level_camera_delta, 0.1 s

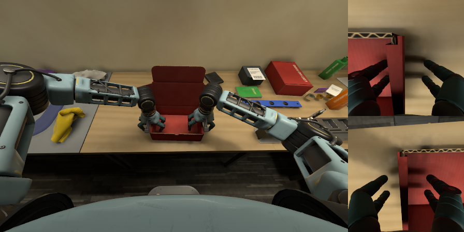R 127 547 308, -1 100 0, -100 -1 4, 77, tips 19 -44 131, 19 49 132, -19 49 133, -19 -44 130. L -108 571 314, -1 100 0, -100 -1 4, 66, tips 19 42 127, 19 -40 127, -19 -40 127, -19 42 127. Base. Head -1 56. Camera 584, 0 83 56, 100 0 0

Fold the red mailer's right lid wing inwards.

R519451504495517513498t500500500i500496499m500497499r500500501 L497511500500500504505t500499499i500494502m500499501r500500500 B500500500
